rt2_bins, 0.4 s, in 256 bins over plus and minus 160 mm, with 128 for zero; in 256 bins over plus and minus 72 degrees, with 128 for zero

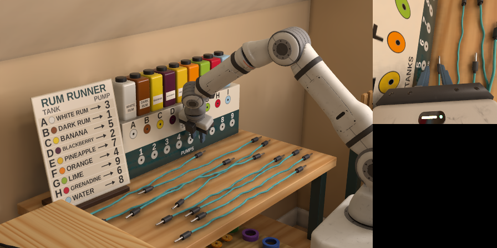R 716 -77 81, 25 -47 -85, -97 -10 -23, 26. Base. Camera -349 1429 799, 56 -76 -34, -80 -59 -1

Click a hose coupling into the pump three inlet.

0 130 127 119 128 128 127 194 128 128 128
